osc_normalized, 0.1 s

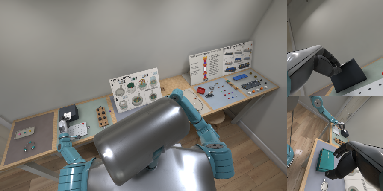R 425 -110 202, 0 0 -100, 22 98 0, 60, tips 15 10 124, 21 84 125, 4 84 125. L 554 544 78, 86 14 -49, -45 -25 -86, 4, tips 16 -35 125, 22 -52 126, 4 -56 126. Base. Camera -56 34 966, 66 -8 -75, -13 -99 0

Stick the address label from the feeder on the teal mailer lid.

[0.000, 0.000, 0.000, 0.000, 0.000, 0.000, -0.25, 0.000, 0.000, 0.000, 0.000, 0.000, 0.000, 0.000, 0.000, 0.000, 0.000, 0.000, 0.000, 0.000, 0.000, 0.000, 1.00, 0.000, -0.029, -0.005, 0.001, 0.015, -0.003, 0.000, 0.009, -0.004, 0.000, 0.000, 0.000]
